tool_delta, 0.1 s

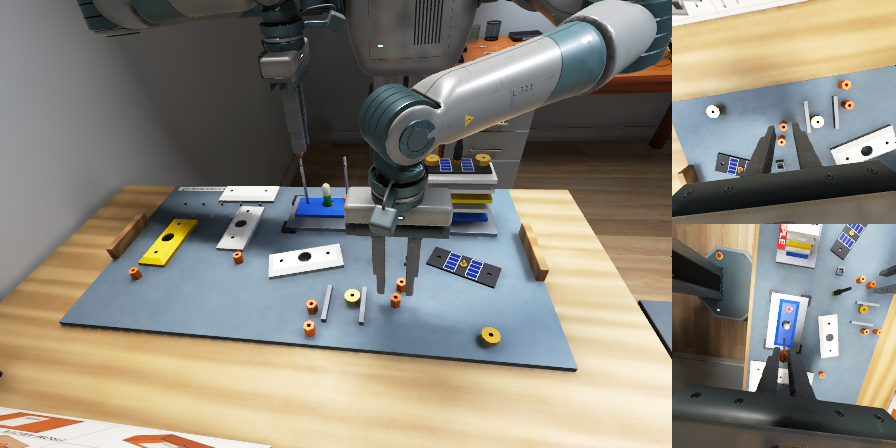R -94 298 602, -1 100 0, -15 -1 -99, 15. L 54 421 348, 0 100 -1, -99 0 16, 31. Base. Camera 1344, -6 64 76, 100 9 0

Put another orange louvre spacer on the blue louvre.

R499501501501501500494 L499501507499500499500 B500500500
